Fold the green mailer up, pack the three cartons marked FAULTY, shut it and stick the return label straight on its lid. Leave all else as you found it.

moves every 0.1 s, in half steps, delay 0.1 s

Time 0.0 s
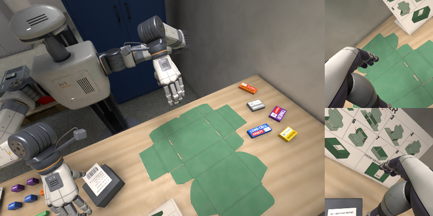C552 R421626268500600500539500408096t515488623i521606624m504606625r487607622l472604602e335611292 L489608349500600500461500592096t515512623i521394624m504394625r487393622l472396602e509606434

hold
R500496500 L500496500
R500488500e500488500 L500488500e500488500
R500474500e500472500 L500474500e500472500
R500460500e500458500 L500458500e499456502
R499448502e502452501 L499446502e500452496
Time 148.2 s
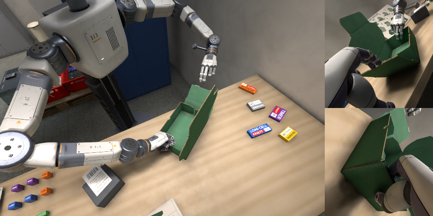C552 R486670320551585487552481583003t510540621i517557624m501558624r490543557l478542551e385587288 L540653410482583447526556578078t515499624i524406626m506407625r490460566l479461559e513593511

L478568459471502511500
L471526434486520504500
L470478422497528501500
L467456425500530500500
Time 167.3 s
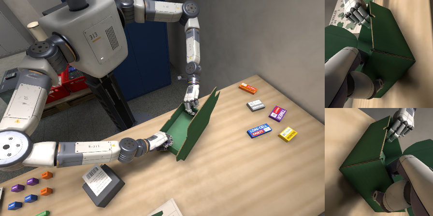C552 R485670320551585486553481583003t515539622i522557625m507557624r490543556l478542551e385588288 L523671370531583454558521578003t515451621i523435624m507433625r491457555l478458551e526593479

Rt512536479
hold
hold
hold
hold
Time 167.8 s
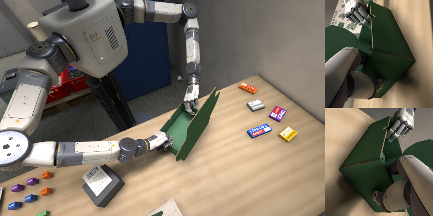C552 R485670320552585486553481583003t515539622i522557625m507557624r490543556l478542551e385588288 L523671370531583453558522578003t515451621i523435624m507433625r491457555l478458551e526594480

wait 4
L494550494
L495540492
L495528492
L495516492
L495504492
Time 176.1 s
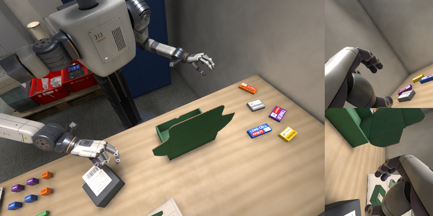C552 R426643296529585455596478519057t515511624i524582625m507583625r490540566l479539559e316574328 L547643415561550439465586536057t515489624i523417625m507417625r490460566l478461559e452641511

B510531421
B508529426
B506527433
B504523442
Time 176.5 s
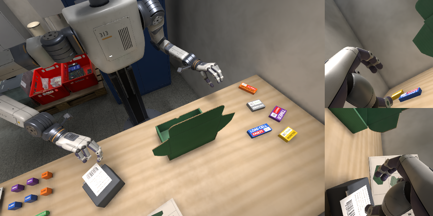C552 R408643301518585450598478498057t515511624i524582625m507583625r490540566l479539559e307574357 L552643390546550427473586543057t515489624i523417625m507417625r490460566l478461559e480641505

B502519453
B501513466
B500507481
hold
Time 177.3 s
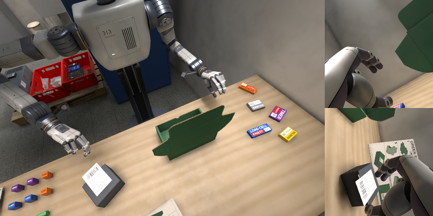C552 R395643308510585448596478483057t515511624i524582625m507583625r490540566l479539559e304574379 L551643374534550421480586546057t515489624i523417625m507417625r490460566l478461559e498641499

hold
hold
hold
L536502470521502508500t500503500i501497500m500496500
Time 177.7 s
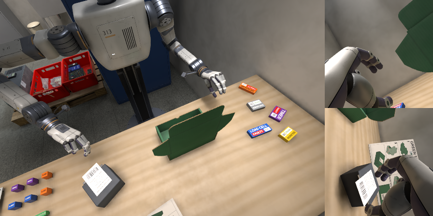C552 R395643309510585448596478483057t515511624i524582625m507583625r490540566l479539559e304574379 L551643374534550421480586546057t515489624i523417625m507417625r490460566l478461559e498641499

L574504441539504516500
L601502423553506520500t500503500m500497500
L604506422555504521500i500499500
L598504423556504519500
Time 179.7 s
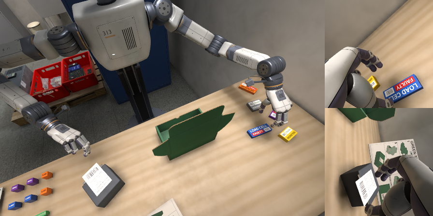C552 R395643308510585448596478483057t515511624i524582625m507583625r490540566l479539559e304574379 L598652339502600494469507595064t515493624i524414625m507414625r490460566l478461559e559621440

L505592496
L502574497
L502554497
L502542497
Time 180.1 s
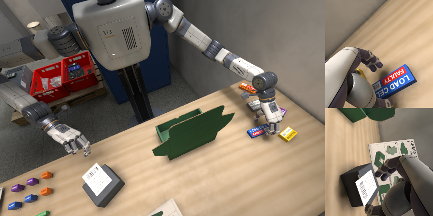C552 R395643308510585448596478483057t515511624i524582625m507583625r490540566l479539559e304574379 L599670339502600494469507595064t515493624i524414625m507414625r490460566l478461559e555626438

L501528498
hold
hold
hold
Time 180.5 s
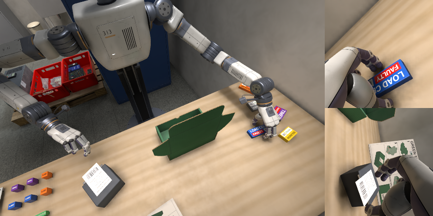C552 R395643308510585448596478483057t515511624i524582625m507583625r490540566l479539559e304574379 L600676338502600494469507595064t515493624i524414625m507414625r490460566l478461559e554627437

hold
hold
L503500499
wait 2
L500500500
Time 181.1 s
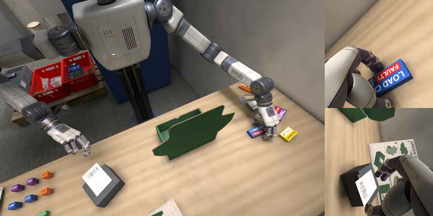C552 R395643308510585448596478483057t515511624i524582625m507583625r490540566l479539559e304574379 L600676338502600494469507595064t515493624i524414625m507414625r490460566l478461559e554627436

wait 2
Lt500495500i500505500m500505500
hold
Lt500495500i500505500m500505500
Lt500496500i500505500m500505500
Lt500496500i500505500m500505500
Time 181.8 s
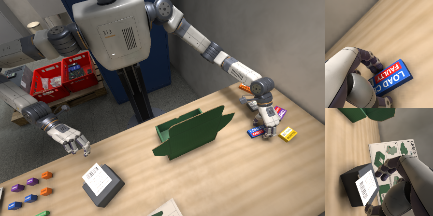C552 R395643308510585448596478483057t515511624i524582625m507583625r490540566l479539559e304574379 L600676338502600494469507595055t515488624i524419626m507418625r490460566l478461559e554627436

Lt500496500i500505500m500505500
Lt500496500i500505500m500505500
Lt500496500i500506500m500505500
Lt500496500i500505500m500505500
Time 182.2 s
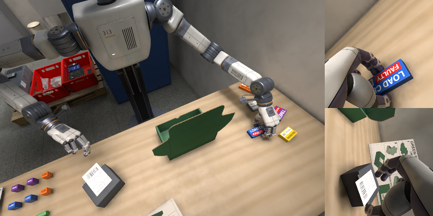C552 R395643308510585448596478483057t515511624i524582625m507583625r490540566l479539559e304574379 L600676338502600494469507595044t515484624i524425626m506425625r490460566l478461559e554627436

Lt500496500i500506500m500505500
Lt500501500i500501500m500505500
Lt500497499i500502499m500501499
Lt501492499i499503499m500502499r500500498l501500499
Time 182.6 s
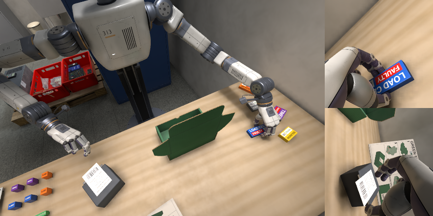C552 R395643308510585448596478483057t515511624i524582625m507583625r490540566l479539559e304574379 L600676338502600493469507595038t515483625i524429626m507430626r490460566l478461559e554627436

Lt501486498i499505499m500503498r500500497l501500497
Lm500504499
Li499507499m499506499r500500497l501500497
Lr500500497
Ll501500498
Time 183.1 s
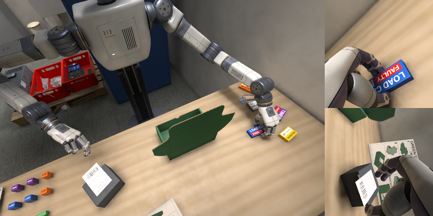C552 R395643308510585448596478483057t515511624i524582625m507583625r490540566l479539559e304574379 L600676338502600494469507595036t515480624i524429626m507429625r490460563l479461556e554627436

Lr500500497l500500498
hold
Lm500505498r500499497l500500498
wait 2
Lt500488498r500499499l500499499
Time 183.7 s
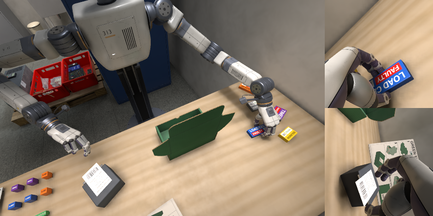C552 R395643308510585448596478483057t515511624i524582625m507583625r490540566l479539559e304574379 L600676338502600494469507595036t515480624i523430626m506430625r490460558l479461553e554627436

L500494500
L500472500
L500444500r499499499l500499499
L502408501
L496388507500504500500
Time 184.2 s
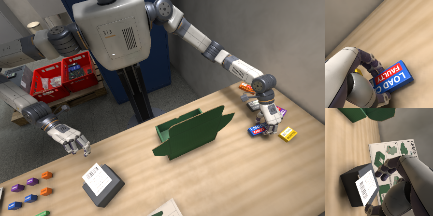C552 R395643308510585448596478483057t515511624i524582625m507583625r490540566l479539559e304574379 L600670338502600494469507595036t515480624i523430626m506430625r490458557l478459551e555626437

L478394526500518500500r500498499
L456420551500536500500
L436446574500552500500
L424458583499560502500
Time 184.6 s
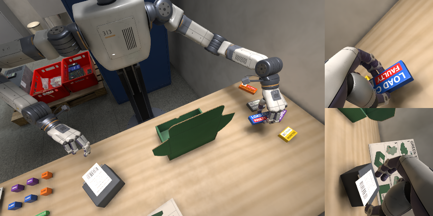C552 R395643308510585448596478483057t515511624i524582625m507583625r490540566l479539559e304574379 L595652344502600493483507598036t514480624i523430626m506429625r490457556l478459551e560621444

L411468576501564503500
L403476559501566503500
L389486535502566501500
L378496514501566503500
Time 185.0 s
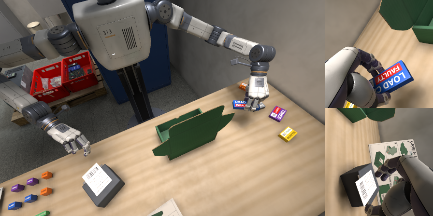C552 R395643309510585448596478483057t515511624i524582625m507583625r490540566l479539559e304574379 L578646357499600493525507597036t514480624i523430626m506429625r490457556l478459551e562616458

L371502498501564503500
L373502488501560503500
L377502472500548500500
L381504458499536502500
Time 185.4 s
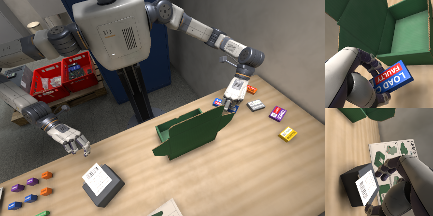C552 R395643309510585448596478483057t515511624i524582625m507583625r490540566l479539559e304574379 L554646357496600495561507579036t514480624i523430626m506429625r490457556l478459551e561618456

L382506449499528502500
L384504445501524503500
L384504445500524500500
L383504447500526500500
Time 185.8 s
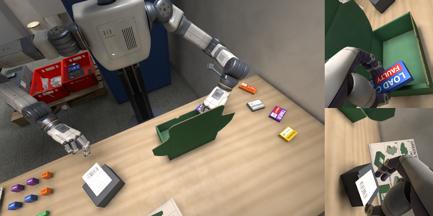C552 R395643308510585448596478483057t515511624i524582625m507583625r490540566l479539559e304574379 L531647348495600496575507566036t514480624i523430626m506429625r490457556l478459551e557624443

L382504449500526500500
L384504448500526500500
L385504446499526502500
L396504453499524502500
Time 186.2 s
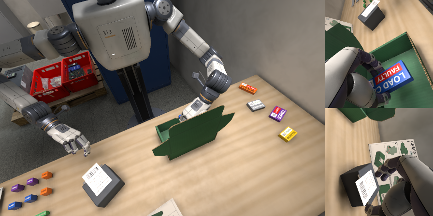C552 R395643308510585448596478483057t515511624i524582625m507583625r490540566l479539559e304574379 L509648338495600497585506552036t514480624i523430626m506429625r490457556l478459551e550628426

L429500470500516500500
hold
L498498499
L503500502
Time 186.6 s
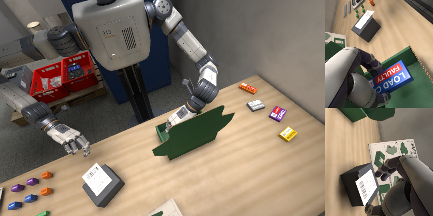C552 R395643308510585448596478483057t515511624i524582625m507583625r490540566l479539559e304574379 L497648332494600497590506544036t514480624i523430626m506429625r490457556l478459551e544629415

hold
hold
L498536499
L498574499
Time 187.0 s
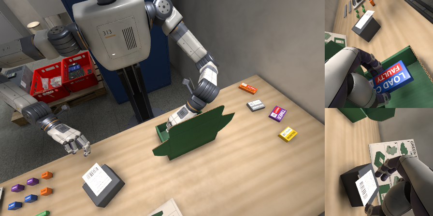C552 R395643308510585448596478483057t515511624i524582625m507583625r490540566l479539559e304574379 L497648332494600497589507544036t514480624i523430626m506429625r490457556l478459551e544629415

L497602501
L500598500
L500582500
L500562500
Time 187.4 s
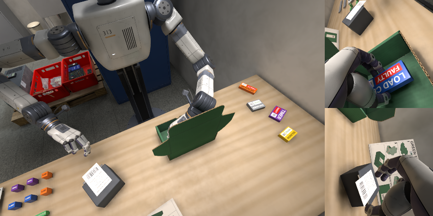C552 R395643308510585448596478483057t515511624i524582625m507583625r490540566l479539559e304574379 L497666332494600497589507544036t514480624i523430626m506429625r490457556l478459551e541634419

L498544499
L500534500
L500518500
hold
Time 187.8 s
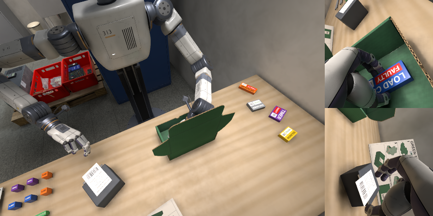C552 R395643308510585448596478483057t515511624i524582625m507583625r490540566l479539559e304574379 L497675332494600497589507544036t514480624i523430626m506429625r490457556l478459551e538637420

hold
hold
hold
L500500500t501491499i500505499m500504499
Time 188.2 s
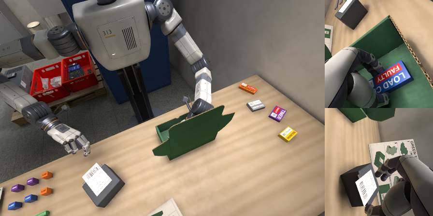C552 R395643308510585448596478483057t515511624i524582625m507583625r490540566l479539559e304574379 L497675332494600497589507544036t514480624i523430626m506429625r490457556l478459551e538637420

Lt500497500i500502500m500501500
Lt500501500i500499500m500499500
Lt500503500i500497500m500497500
Lt500505500i500495500m500495500
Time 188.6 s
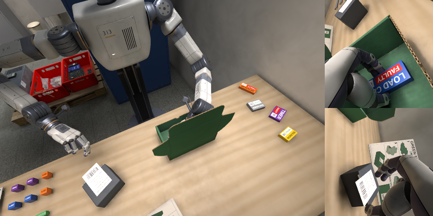C552 R395643308510585448596478483057t515511624i524582625m507583625r490540566l479539559e304574379 L497675332494600497589507544038t514482625i524429626m506428626r490457556l478459551e538637420

Lt500516499i500482499m500483499r500502504l500500503
Lt501517500i500479500m500480500r500501503l500501503
Li500484500r500502507l501502506
Lt501505500i500494500r500501504l500501503
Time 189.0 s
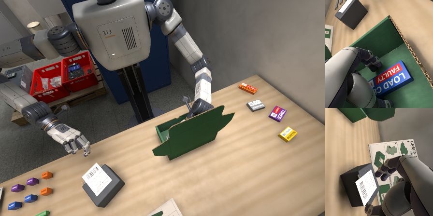C552 R395643308510585448596478483057t515511624i524582625m507583625r490540566l479539559e304574379 L497675332494600497589507544073t515497625i524409626m506410625r490458559l478459554e538637420

Lt500501500r500500504l500500503
Lr500500502l500500502
Lr500500502
L500498500
L500484500r500500502l501500501
L500464500r500501501
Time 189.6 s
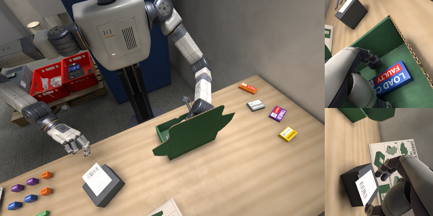C552 R395643308510585448596478483057t515511624i524582625m507583625r490540566l479539559e304574379 L497675332494600497589507544078t515500625i524407626m506407626r490459564l478461558e538637420

L500434500r500501501l501500501
L500414500
L500394500
L505390503500498500500
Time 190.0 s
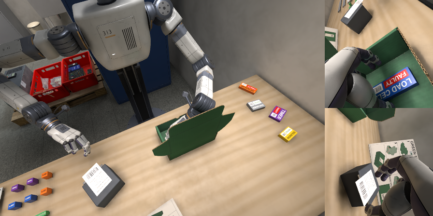C552 R395643308510585448596478483057t515511624i524582625m507583625r490540566l479539559e304574379 L497665332494600497589507544078t515500625i524407626m506407626r490460566l479461559e541634419

L535414516500492500500
L570452532502484501500
L599482544502476501500
L608492550499474502500e539490583
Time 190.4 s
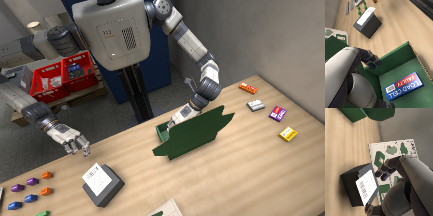C552 R395643308510585448596478483057t515511624i524582625m507583625r490540566l479539559e304574379 L503648335495600497587506549078t515500625i524407626m506406626r490460566l479461559e547629419

L613496553500474500500
L611496552500474500500
L611496549500474500500
L612498550500474500500
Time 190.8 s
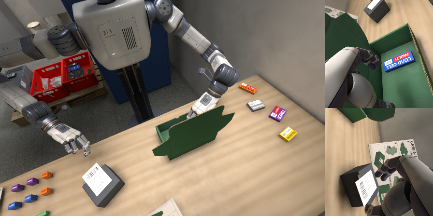C552 R395643309510585448596478483057t515511624i524582625m507583625r490540566l479539559e304574379 L524647344494600495577507563078t515500625i524407626m506406625r490460566l479461559e554626436

L612498550500474500500
L614498551501472498500
L613496548501466498500
L614498544502458501500
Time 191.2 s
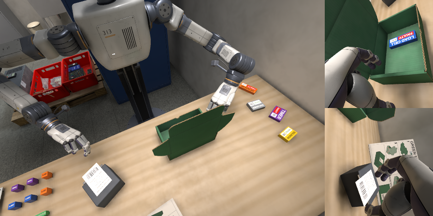C552 R395643308510585448596478483057t515511624i524582625m507583625r490540566l479539559e304574379 L545646354495600494565508576078t515500625i524407626m506407625r490460566l479461559e559621451

L618500537500448500500
L618500532500440500500
L619500531501436498500
L618500528501434498500e501484538
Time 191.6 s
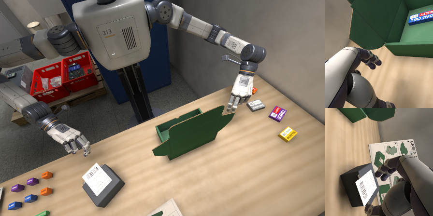C552 R395643309510585448596478483057t515511624i524582625m507583625r490540566l479539559e304574379 L567646361497600493538507592078t515500625i524407626m506406625r490460566l479461559e561615463

L620502517501434498500
L621504504500434500500
L620504494500434500500
L622504490501432498500
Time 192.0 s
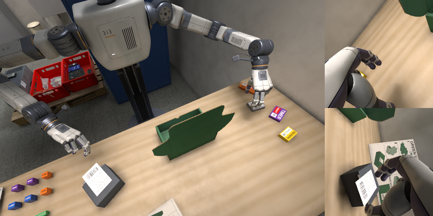C552 R395643309510585448596478483057t515511624i524582625m507583625r490540566l479539559e304574379 L590646365500600493495507600078t515500625i524407626m506406625r490460566l479461559e562613467

L620504489501434498500
L622504490499434497500
L622506490499434497500
L613506490501438498500
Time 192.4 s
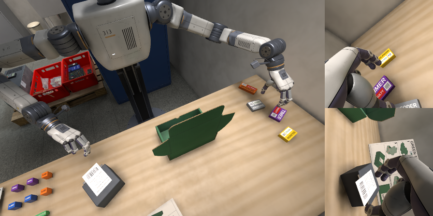C552 R395643309510585448596478483057t515511624i524582625m507583625r490540566l479539559e304574379 L614647364502600494453507588078t515500625i524407626m506406625r490460566l479461559e563613459

L575502491501460498500
L534500494501480498500
hold
hold
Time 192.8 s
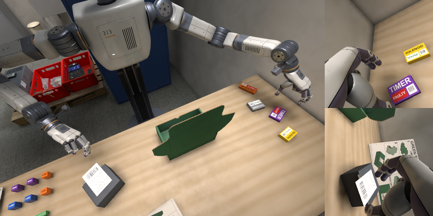C552 R395643308510585448596478483057t515511624i524582625m507583625r490540566l479539559e304574379 L630648363504600495429507571078t515500625i524407626m506406626r490460566l479461559e564614449

hold
hold
L499502497
L499502497
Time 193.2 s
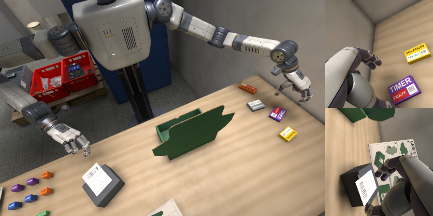C552 R395643308510585448596478483057t515511624i524582625m507583625r490540566l479539559e304574379 L630647363505600495429507570078t515500625i524407626m506406626r490460566l479461559e564614449

hold
hold
L505542499
L508582498
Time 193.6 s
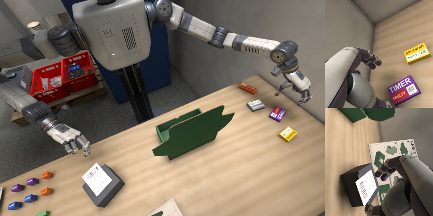C552 R395643309510585448596478483057t515511624i524582625m507583625r490540566l479539559e304574379 L630648362505600495429507570078t515500625i524407626m506406626r490460566l479461559e564614449

L508608498
L508600498
L505586499
L504568498
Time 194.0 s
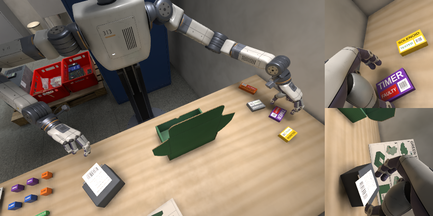C552 R395643308510585448596478483057t515511624i524582625m507583625r490540566l479539559e304574379 L631667362505600495429507570078t515500625i524407626m506406625r490460566l479461559e561619446

L504548498
L501536498
L503520499
L500510500
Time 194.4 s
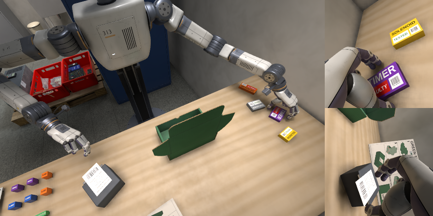C552 R395643308510585448596478483057t515511624i524582625m507583625r490540566l479539559e304574379 L632676362505600495429507570078t515500625i524407626m506406625r490460566l479461559e559622443

hold
hold
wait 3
L501498503
hold
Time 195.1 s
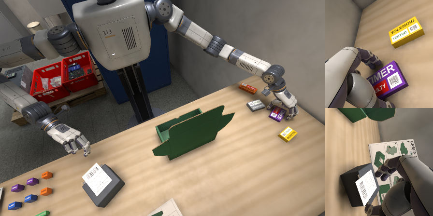C552 R395643308510585448596478483057t515511624i524582625m507583625r490540566l479539559e304574379 L632676362505600495429507570078t515500625i524407626m506406625r490460566l479461559e558622442

hold
hold
Lt500496500i500504500m500505500
hold
Lt500496500i500504500m500505500
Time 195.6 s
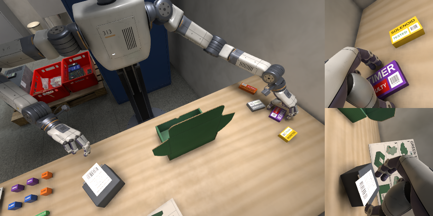C552 R395643308510585448596478483057t515511624i524582625m507583625r490540566l479539559e304574379 L632676362505600495429507570074t515498625i524409626m506409626r490460566l479461559e558622443

Lt500496500i500504500m500505500
Lt500496500i500504500m500505500
Lt500496500i500504500m500505500
Lt500496500i500504500m500505500
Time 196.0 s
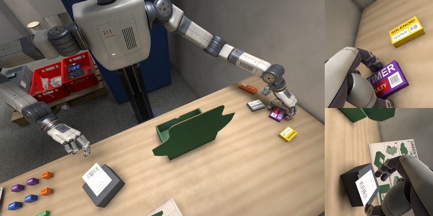C552 R395643308510585448596478483057t515511624i524582625m507583625r490540566l479539559e304574379 L632676362505600495429507570064t515494625i524414626m506415626r490460566l479461559e558622443

Lt500496500i500504500m500505500
Lt500496500i500504500m500505500
Lt500496500i500505500m500505500
Lt500496500i500505500m500505500
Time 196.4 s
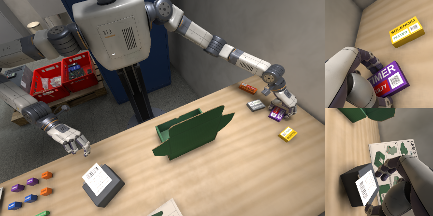C552 R395643308510585448596478483057t515511624i524582625m507583625r490540566l479539559e304574379 L632676362505600495429507570054t515489625i524419626m506421626r490460566l479461559e558622443

Lt500501500i500505500m500501500
Li500505500
Lt500497500i500501500m500502499
Lt500490499i500502499m500505498r500500498l500500499
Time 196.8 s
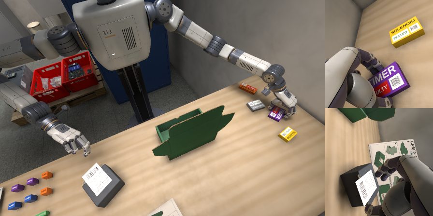C552 R395643308510585448596478483057t515511624i524582625m507583625r490540566l479539559e304574379 L632676362505600495429507570052t515490625i524424626m506422626r490460566l479461559e558622443

Lt501485499i500504499m500506499r500500497l500500497
Lt501487499m500506499
Lt501487499i499506500m500507499r500500497l501500497
Lr500500497
Li499506499l501499498
